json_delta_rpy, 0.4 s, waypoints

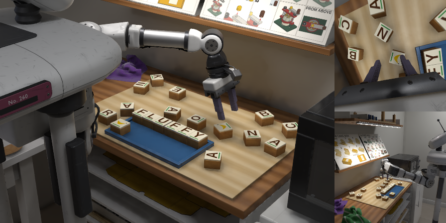R 747 -127 940, 10 -24 -97, -99 7 -12, 54. Base. Camera -408 -843 1624, 69 57 -45, 64 -77 0

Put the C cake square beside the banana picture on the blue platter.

{"arm": {"position": {"x": 69.5, "y": -87.3, "z": -2.0}, "rotation": {"roll": -11.0, "pitch": 0.3, "yaw": 28.9}}, "base": {"forward": -0.1, "left": 0.0, "turn_left": 0.0}}
